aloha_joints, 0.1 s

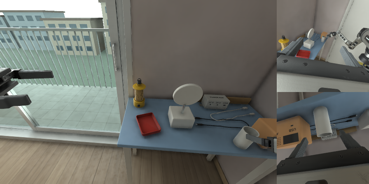R joints -9 32 31 110 -134 65 -12, 445 -473 121, 77 -3 -64, 4 100 0, 94. L joints 12 38 37 119 -56 90 -32, 338 266 399, 30 -95 -7, -95 -30 1, 110. Torso joints 404. Base. Head 5 34. Camera 128 8 536, 82 7 -56, 9 -100 0
[0.211, 0.668, 0.652, 2.083, -0.977, 1.575, -0.561, 1.00, -0.157, 0.561, 0.539, 1.919, -2.337, 1.142, -0.216, 0.85, 0.404, 0.000, 0.000, 0.000, 0.087, 0.596]

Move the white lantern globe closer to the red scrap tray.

[0.212, 0.669, 0.651, 2.082, -0.978, 1.575, -0.561, 1.00, -0.133, 0.558, 0.509, 1.885, -2.352, 1.121, -0.222, 0.80, 0.404, 0.000, 0.000, 0.000, 0.087, 0.596]
